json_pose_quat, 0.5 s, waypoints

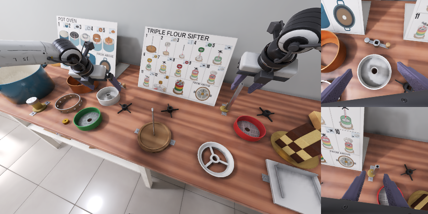R 550 -298 969, 43 -13 -89, -29 -96 0, 50. L 636 298 879, 45 -2 -89, -4 -100 0, 128. Base. Camera 149 3 1287, 67 3 -74, 4 -100 0
{"right": {"position": [0.550, -0.298, 0.969], "rotation": [0.035, 0.962, -0.142, 0.230], "gripper": 0.050}, "left": {"position": [0.636, 0.298, 0.879], "rotation": [0.004, 0.973, -0.018, 0.231], "gripper": 0.128}, "base": [0.000, 0.000, 0.000]}

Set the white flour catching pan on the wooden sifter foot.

{"left": {"position": [0.639, 0.301, 0.869], "rotation": [0.004, 0.973, -0.018, 0.232]}}
